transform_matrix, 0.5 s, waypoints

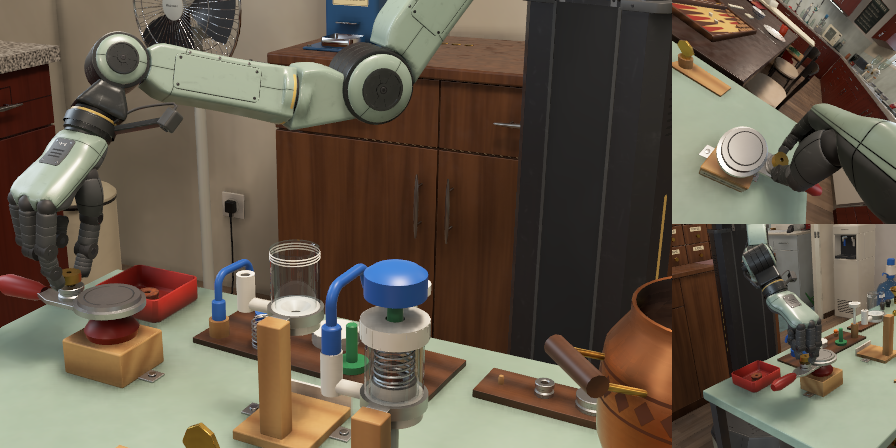R 734 -188 118, 1 1 -100, 97 23 1, 10, tips 19 36 149, 22 77 151, 8 53 85, -14 50 75. Camera 1268 853 563, -65 -69 -33, -73 69 0
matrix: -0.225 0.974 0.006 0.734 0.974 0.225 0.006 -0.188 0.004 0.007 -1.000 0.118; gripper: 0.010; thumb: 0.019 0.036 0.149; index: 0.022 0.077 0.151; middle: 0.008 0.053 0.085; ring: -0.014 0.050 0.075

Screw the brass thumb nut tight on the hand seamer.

matrix: -0.224 0.975 0.004 0.733 0.975 0.224 0.005 -0.188 0.004 0.005 -1.000 0.119; gripper: 0.017; thumb: 0.014 0.032 0.149; index: 0.026 0.080 0.151; middle: 0.008 0.053 0.084
